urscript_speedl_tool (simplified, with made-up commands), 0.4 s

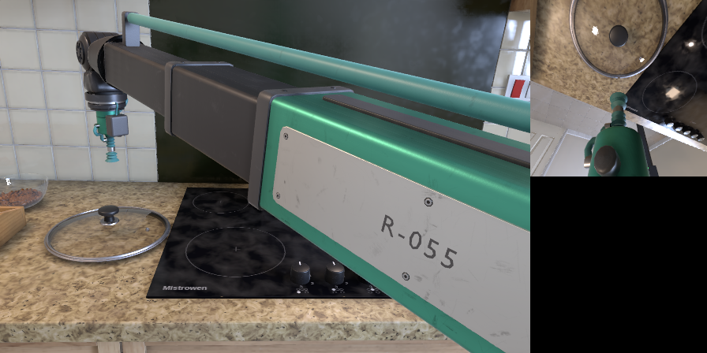R -278 225 712, 0 100 0, 67 0 74, 40. Camera 404, 1 32 95, 100 -4 0

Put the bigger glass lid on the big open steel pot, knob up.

speedl(in_tool([0.138, 0.036, 0.132, 0.00, 0.00, 0.00]), a=5)
rq_move(0)
